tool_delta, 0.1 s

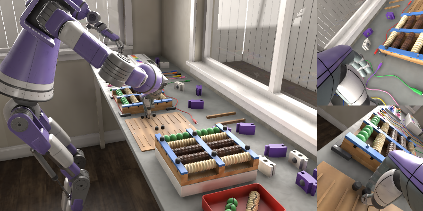R -55 596 1301, 0 100 0, -32 0 95, 5, tips 15 31 125, 16 59 126, 6 43 74, -10 41 66. L -265 415 1750, 0 100 0, -98 0 20, 61, tips 15 -9 124, 21 -85 125, 4 -85 125, -12 -85 122. Base. Camera 611, 0 39 92, 100 1 0

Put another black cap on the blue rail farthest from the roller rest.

R500500501500500500495t501513496i502487495m500500497r500500497 L500500500500500500501t500501500i500500500m500499499r500501501
